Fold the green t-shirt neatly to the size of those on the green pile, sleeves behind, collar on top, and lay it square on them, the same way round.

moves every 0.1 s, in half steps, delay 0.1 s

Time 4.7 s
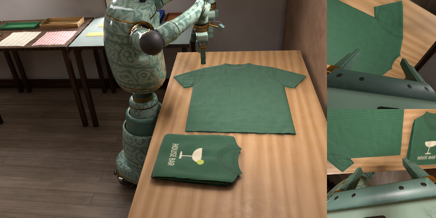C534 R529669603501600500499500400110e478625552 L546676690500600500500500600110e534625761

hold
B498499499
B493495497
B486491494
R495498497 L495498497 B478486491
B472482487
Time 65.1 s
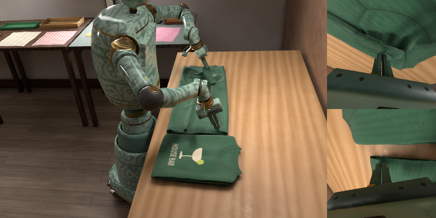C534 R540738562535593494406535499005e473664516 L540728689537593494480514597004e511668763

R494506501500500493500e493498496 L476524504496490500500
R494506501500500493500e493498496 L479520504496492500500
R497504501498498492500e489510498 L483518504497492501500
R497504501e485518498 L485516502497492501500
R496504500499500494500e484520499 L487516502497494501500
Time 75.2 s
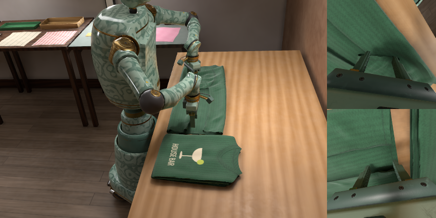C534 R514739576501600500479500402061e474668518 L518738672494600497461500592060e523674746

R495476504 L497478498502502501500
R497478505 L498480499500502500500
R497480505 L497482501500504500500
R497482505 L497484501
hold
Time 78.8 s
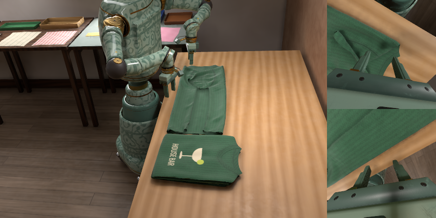C534 R489731633500600500450500413056e436665586 L522731721494600500500500600060e548669790

R537498544499504502497 L559494515499532497500
R542500547500504500500 L555494513499530497500
R546502552501504498500 L553496514499530497497
R550502556500504500500 L553496514498530499500
R552502560500504500495 L553496514498532499500
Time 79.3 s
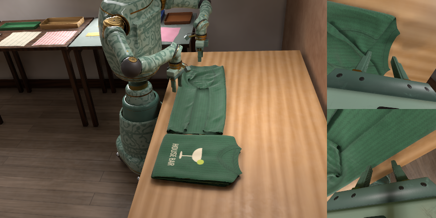C534 R500731645500600500447500415053e455668592 L537730725495600501528501596054e547667796

R554502561501506498500 L549496512499532497500
R554504561501506498497 L545498511499532497497
R551504562 L543498510498530496500
R548504563500504500500 L540498511498530496500
R545504561500506500500 L539496510499530497500
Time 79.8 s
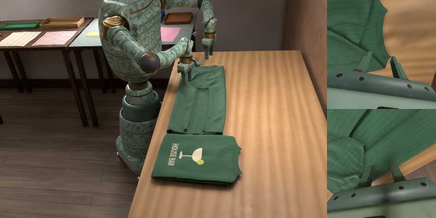C534 R513732659499600500444500417045e470669602 L549729727496600501552501585051e546666799

R541506556499506497495e546512552 L535496508499532497497
R536506553499504497500e536514548 L532498505499532497500
R528506550501504498500 L527498505499530497500
R523510547 L523498505499530497500
R519514545501504498500 L518498504499532497497
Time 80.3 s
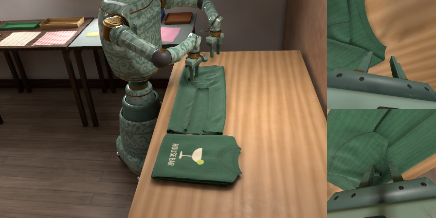C534 R524734675500600500439499420040e483672618 L559729729498600500576501565048e546666800

R516518543 L515498502499532497500
R514520539500502500496 L512498500499530497500
R511522532500502500500 L507500500498532499500
R509520524501504498500 L506500499500534500500
R502518515 L504500498500534500500
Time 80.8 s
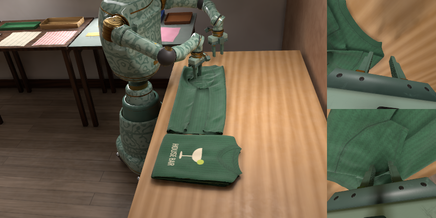C534 R528740685499600500438499422036e487675627 L562729730500600500592501540045e545667800

R498516508 L504500498501534498497
R492514505500500500500 L504500498501534498500
R492510505 L504500498500534500500
R489504507 L502502497500532500500
R485502509500498500500 L502502497500532500500
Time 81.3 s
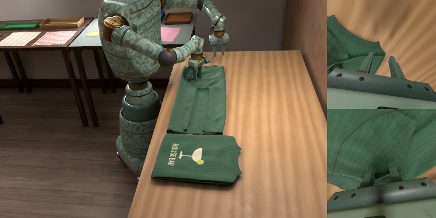C534 R527744687500600500437500423036e487677628 L563729729500600500599500513042e546668799

R480500514 L502502497498534499500
R475500518500498500500 L502502497498534499497
R471500520 L502502497500534500500
R470500522500498500500 L500502496500534500500
R470500522 L499502497500534500500
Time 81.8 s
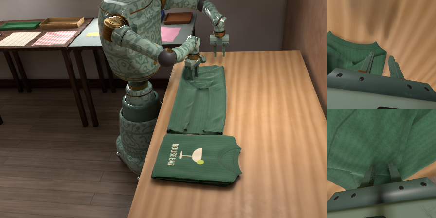C534 R521744692500600500438500422036e487678629 L564730728500600500598500479039e545670798

R471498524500498500500 L499502497500534500500
R475498525500498500500 L499502497501534498500
R478498524500496500500 L500502496501534498497
R481492523500492500500 L500502496500534500500
R485484524500490500500 L500502496500534500500
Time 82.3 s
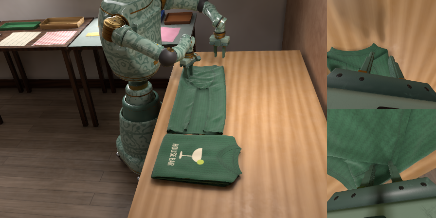C534 R515744697500600500440500420036e488678631 L564731727500600500588500452036e546671797

R487474525500488500500e510492513 L499504497500534500500
R489468526500488500500 L498504496500532500500
R490470527500488500500 L498504496498532499500
R493476526499486502500 L499502497498532499500
R497486528500486500500 L499504497500532500500
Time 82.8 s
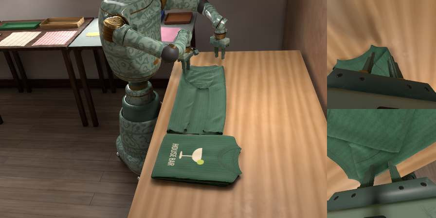C534 R512737705501600500449500414036e492674637 L564732726500600500567500426036e545673796

R497494528502486501500 L499504497500532500500
R497500528502488501500 L498504496501532498500
R498500529500488500500 L499504494501532498500
R500498531500486500500 L499506494500532500500
R500498531500486500500 L499506494500532500500
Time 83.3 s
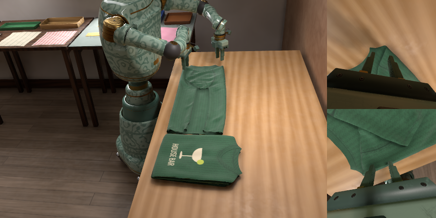C534 R511736712500600500460500408036e494674643 L564733725500600500542500409036e545675794

R500500531500486500500 L498506496500532500500
R499500532500486500500 L498504496500532500500
R501498533501486498500 L499504494498532499500
R501498533501488498500 L497506493498532499500
R502498534500488500500e501508533 L497506493500532500500
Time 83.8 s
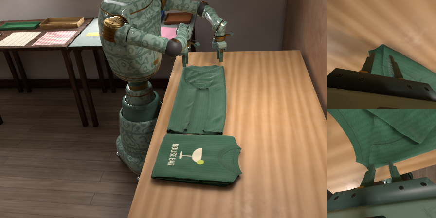C534 R512736721500600500472500404036e495675652 L564735724500600500514500401036e545676793

R502500534500486500500 L499506494500532500500
R504500535500486500500 L499506494500532500500
R503498533501488498500 L499506494500530500500
R501498522501492498500 L498504496500520500500
hold
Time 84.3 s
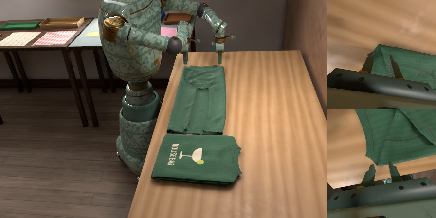C534 R513736730500600500483500401036e495676660 L564737722499600500485500401036e545678792

hold
hold
hold
hold
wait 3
R500512500497500501500 L502510501498500499500e493512500
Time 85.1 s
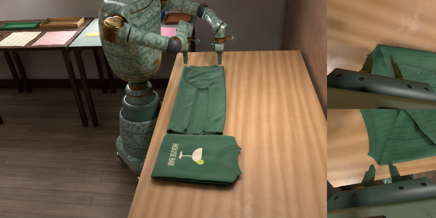C534 R513736730500600500484500401036e495676660 L564737722500600500484500401036e545678792

R502526501 L504520500e490520501
R501530503497500501500 L504526500497500501500e493518500
R500526500497500501500 L506524499497500501500
R500522500497500501500 L503520499496500500500
R498518499497500501500 L501516498
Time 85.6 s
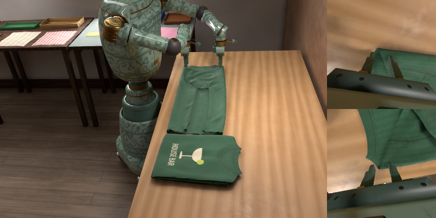C534 R513742730499600497484497401036e494679662 L565742722499600498484498401036e543682792

R497516501 L500514500
R499514502 L500512500
R500512500 L500512500
R500510500 L500510500
R500506500 L499508502
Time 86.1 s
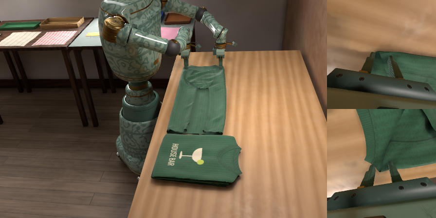C534 R513746730499600496484496401036e493681663 L565746722500600497484497401036e542684792

R500504500 L499506502
hold
hold
R500504500500500500495 L499504502500500500495
R498504499
L499504502
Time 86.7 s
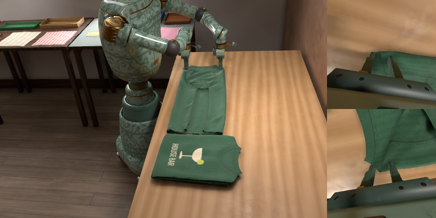C534 R513747730499600496484496401036e493682664 L565747722500600496484496401031e542684792

L499504502502500501500
hold
hold
R500502500
hold
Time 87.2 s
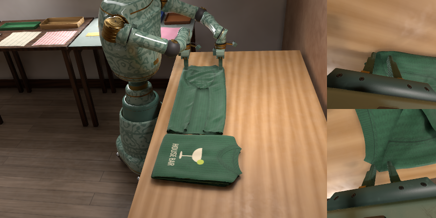C534 R513747730499600496484496401031e493682664 L565747722499600496484496401031e542684792

R500504500501500498496 L499504502502500501495
L500504500
R498502499
hold
hold
R500504500
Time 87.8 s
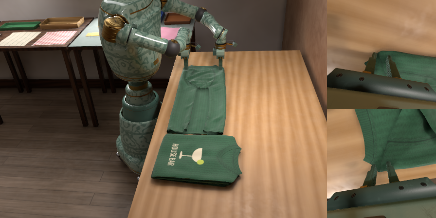C534 R513747730500600496484496401027e493682663 L565747722499600496484496401027e542684792

R500504500502500501495 L499504502501500498496
hold
hold
R500504500
R499504497500500500496 L500504500502500501495
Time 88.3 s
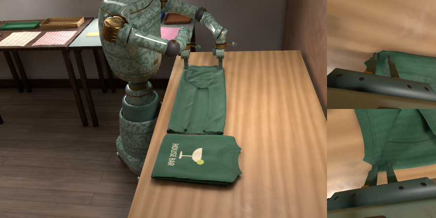C534 R513747730499600496484496401022e493682663 L565747722500600496484496401023e542684792

hold
hold
hold
R500504500500500500495 L500504500500500500495
hold
R500504500
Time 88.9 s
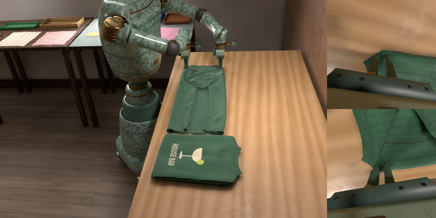C534 R513747729499600496485496401014e493682663 L565746721499600496484496401014e542684792

hold
R499504497501502498493 L500504500502500501493
R499504497501502498493 L500504500502500501493
R499504497500500500500
hold
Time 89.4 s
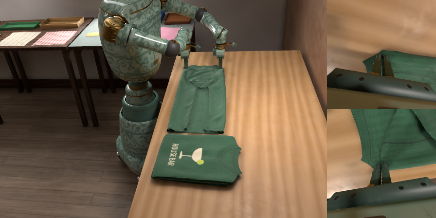C534 R513747729500600496484496401004e493682662 L565746721499600496484496401005e542684791

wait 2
R501498498 L500498500
R501492498 L500494500
R498488499500500500495 L500490500
R497484501 L500484500500500500495
R497482501 L500482500
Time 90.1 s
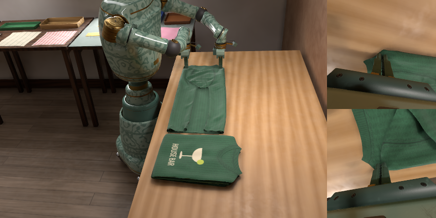C534 R513745729500600496484496401002e494681662 L565745721499600497484497401004e542684791

R500482500 L500480500
R500480500 L500478500
R498476499 L500476500
R497474501 L498474499
R500472500 L498472499
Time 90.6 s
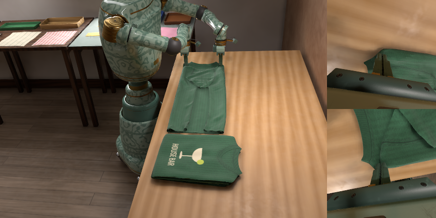C534 R513739729500600496484496401002e495676661 L565739721499600497484496401002e544680792

R500468500 L499468497
R498464499e505484496 L500466500
R498460499 L499460497
R498456499 L499456497
R499450497 L498448496
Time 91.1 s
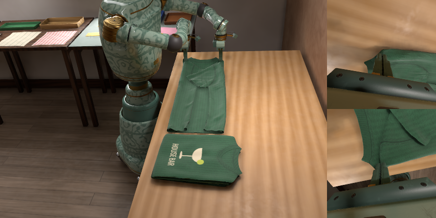C534 R513731729500600496484496401002e497672660 L565731721499600497484496401002e545677792

R499446494 L498444496
R497440493 L497440493
R496436491 L498436492
R497432489e507452488 L498432492
R497432489e505454489 L497430489
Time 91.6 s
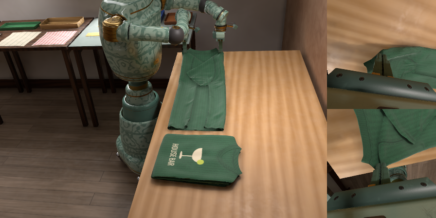C534 R512716727500600496484496401002e499661658 L565716719499600496484496401002e548668791

R497428489e503452488 L497428489503500499500
R497424489502500501500 L496424488
R497422486 L497422486503500499500
R497422482503500499500 L497422482503500499500
R496430479503500499500 L496428479503500499500
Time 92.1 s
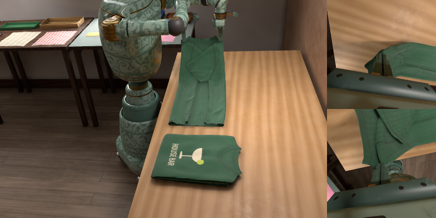C534 R512697724500600497484497401002e500647654 L564697716500600498484498401002e552656787

R495440478e494462475 L495438478503500499500
R493452472502500501500 L495452474
R493464465 L495466466502500501500
R492474455 L493472454
R490478447 L489478446
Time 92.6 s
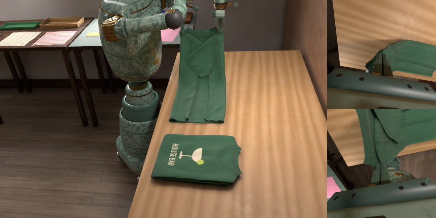C534 R511682717500600500484500401002e498637647 L563682709500600500484500401002e554645779

R490484444e485492448 L490484444
R491490445e485502448 L491490445
R493496451500500500500 L491494450
R492498455502500501500 L491498454501500498500
R492498460 L493498458
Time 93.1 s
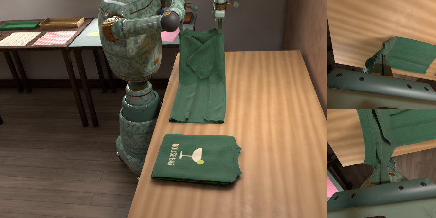C534 R509679703500600500484500401002e494635633 L561679695499600500484500401002e554641765

R491500461503500499500 L493498463501500498500
R493500465 L493500465503500499500
R495500466 L494500468
R496500469502502501500e486512470 L496500469501500498500
R493500472e488518474 L493500472501500498500
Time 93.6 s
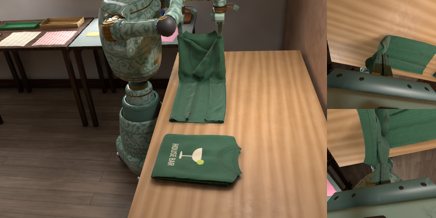C534 R507679692501600502484502401002e489637621 L559679684500600503484503401002e552639752

R494500475e487510476 L494500475
R496500476501500498500 L495498478
R495500481 L496498479501500498500
R495500481 L495500481
R497500482502500501500 L497500482
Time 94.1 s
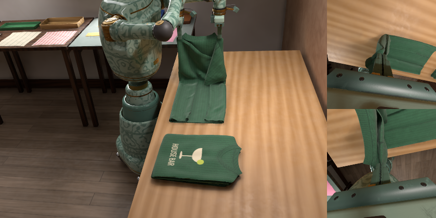C534 R506679686501600504484504401002e486639616 L558679678501600504484504401002e550639746

R496500483 L496500483502500501500
R495500485 L496500483
R497500486501500498500 L495500485
R498500492 L498500492
hold
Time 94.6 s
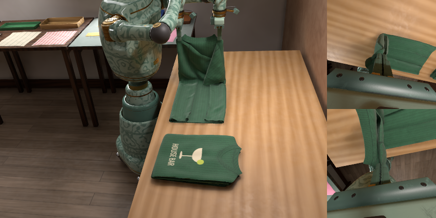C534 R505679682501600505484505401002e483640612 L557679674500600505484505401002e549639741

hold
hold
hold
hold
hold
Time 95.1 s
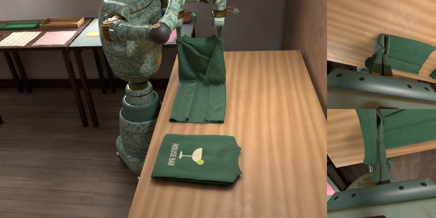C534 R505679682501600505484505401002e483640612 L557679673500600505484505401002e548639741

hold
hold
hold
hold
hold
hold
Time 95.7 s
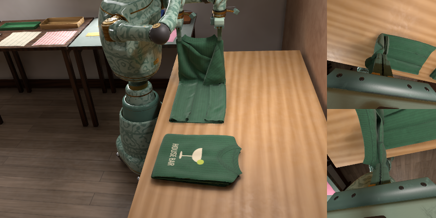C534 R505679682501600505484505401002e483640612 L557679673500600505484505401002e548639741

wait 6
R498492499 L498492499501500498500
R497484498502500501500 L500484496
R496480495 L503478495
R496478495 L503478495502500501500
R497474493501500498500 L504474493
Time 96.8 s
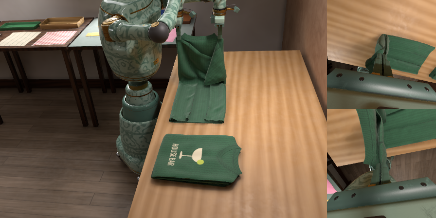C534 R505676681501600505484506401002e482637611 L558676672501600506484506401002e547636739

R495472492503500499500e491488492 L504472490503500499500
R495472490e490492489 L503472488
R494474487502500501500 L503474483
R496478483503500499500 L503478483503500499500
R495484481 L500482481
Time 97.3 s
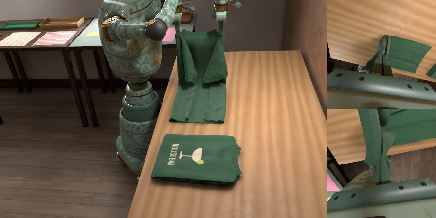C534 R504669678501600508484508402002e479634608 L559669669500600508484508402002e543631733

R493492477 L497490477
R493498477 L496500476501500498500
R494506475 L495506474
R495510474 L495510474
R495516474 L494514471
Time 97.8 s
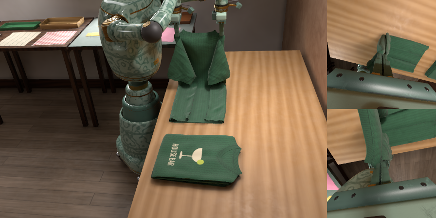C534 R503669672502600508484508402002e475634604 L558669663501600509484509402002e539631727

R495518474 L495518474
R494520475 L496520476
R495520478 L496520476
R495520481e486528484 L495520481
R496518483 L496518483
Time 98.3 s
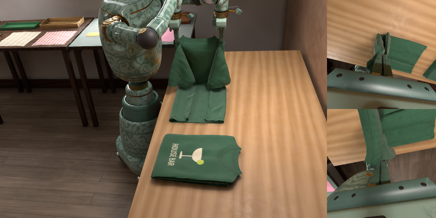C534 R501675665502600508484508402002e469641599 L557675656501600509484509402002e534635718

R497516486 L497516486
R496514491 L497514489
R497508493 L500508493
L499502497
hold
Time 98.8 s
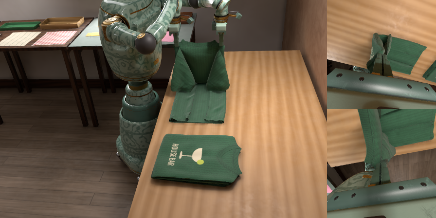C534 R501678662502600508484508402002e467644597 L557678653501600509484509402002e531636715

hold
R499500502
hold
hold
hold
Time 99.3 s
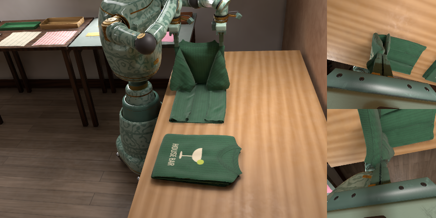C534 R501678662501600508484508402002e467644597 L557678653501600509484509402002e531636715

hold
hold
hold
hold
R499496509 L501496510
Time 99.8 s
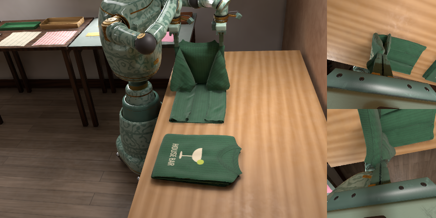C534 R501678662501600508484508402002e467644597 L557678653501600509484509402002e531636715

R501494517 L501494517
R503492523 L504492524
R503492525 L503494525
R503494525 L503494525
R502496527 L502494527
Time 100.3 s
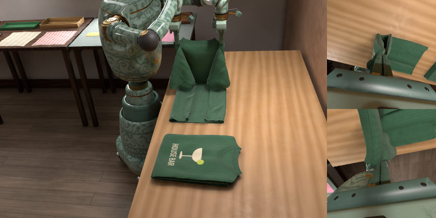C534 R502676667501600508484508402002e471641600 L558676658501600509484509402002e537636722

R503494530503500499500 L503494530
R503494533e524502522 L503494533
R504496535 L504496535
R505496538 L506496539
R507496542 L506496544
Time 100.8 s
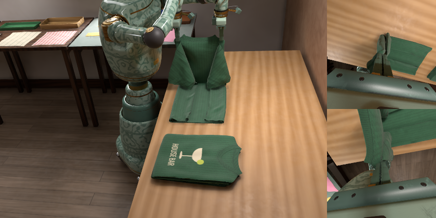C534 R503675676502600509484509402002e478640606 L559675667502600509484509402002e544635732

R505498545 L505498545
R505500550 L507500549
R507502554e534498544 L508504552
R508516556e536514548 L509516557
R508534559e536530548 L507534561
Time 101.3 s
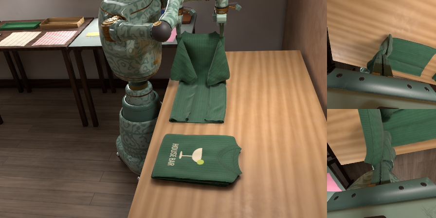C534 R505677689501600508484509402002e486639617 L561677680502600508484509402002e550636746

R509554562503500499500 L509554562502500501500
R510568565 L510568565
R509576566503500499500 L511576566503500499500
R509578569e524574557 L510578567503500499500e507564561
R509576569507500497500 L509574566506500499500
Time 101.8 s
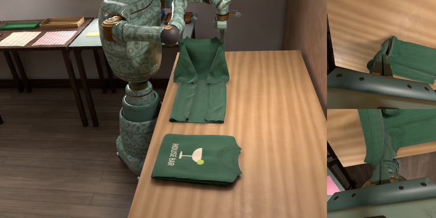C534 R508695706501600509484509402002e495653631 L564695697501599510484510402002e554650763

R509572569511500497500 L510570567508500498500
R509568566513500498500 L509568566511500497500
R509568566513500498500e494580548 L509568566513500498500
R510566565512500496500e488580547 L510564565513500498500
R507562561512500496500e484574542 L510560560511500497500
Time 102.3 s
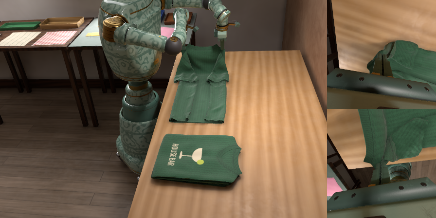C534 R511711722502598517484518403002e495669642 L567712713503598518484518403002e553659774

R509556555512500496500 L509556555511500497500
R507552549511500497500 L507552549510502499500
R506548544510500499500 L506546544508500498500
R504544543510500499500 L505542541508500498500
R505538538508500498500 L505538538508500498500
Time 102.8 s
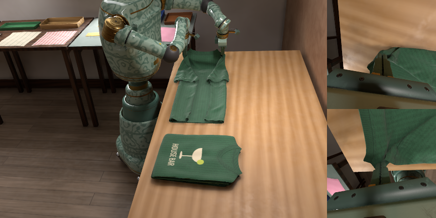C534 R513726736504596526484526405002e491684652 L569726727504596526485527405002e551667782

R505534534508500498500 L504534535508500498500
R506532529507500497500 L504530531506500499500
R505530526507500497500 L505528526506500499500
R503524525506500499500 L504524524506500499500
R502520520506500499500 L502522520506500499500
